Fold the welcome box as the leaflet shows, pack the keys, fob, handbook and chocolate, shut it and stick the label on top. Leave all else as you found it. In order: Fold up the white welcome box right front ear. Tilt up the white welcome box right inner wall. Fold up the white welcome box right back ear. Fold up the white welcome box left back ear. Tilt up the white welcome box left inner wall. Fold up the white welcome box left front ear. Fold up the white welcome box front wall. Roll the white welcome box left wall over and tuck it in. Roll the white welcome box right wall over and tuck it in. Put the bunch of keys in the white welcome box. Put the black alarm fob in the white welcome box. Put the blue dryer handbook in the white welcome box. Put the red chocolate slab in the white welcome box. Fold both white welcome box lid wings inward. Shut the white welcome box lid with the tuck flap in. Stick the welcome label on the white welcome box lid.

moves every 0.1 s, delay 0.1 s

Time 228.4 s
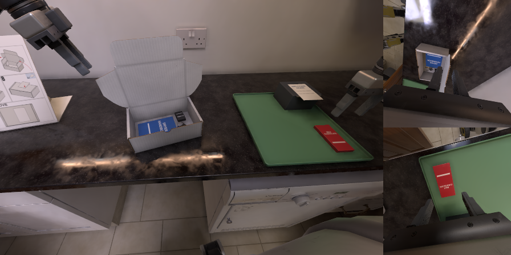C545 R622572336499600500400499493070e626532266 L429541344531595510468500595026e401499268 E485546

hold
R499503499
R499520492
R499538484
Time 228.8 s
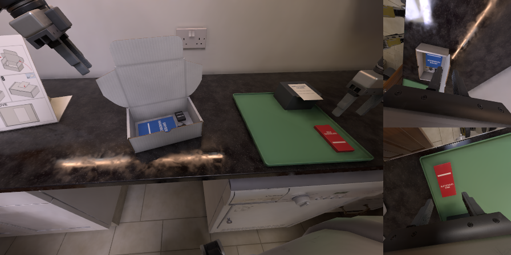C545 R622572336500600500400500493070e626532266 L429541344531595510468500595026e401499268 E485546

R499549484
R499548489
R500534494500500499500
R500518498
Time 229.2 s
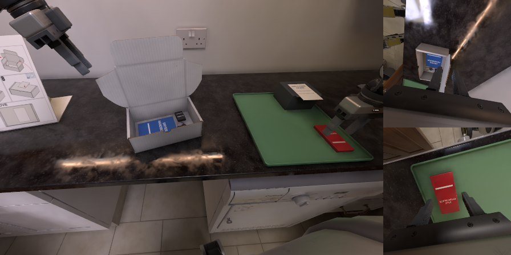C545 R621590331500600500400500493070e627535259 L429541344531595510468500595026e401499268 E485546

R500507500
hold
R500501500
R500501500500500500497
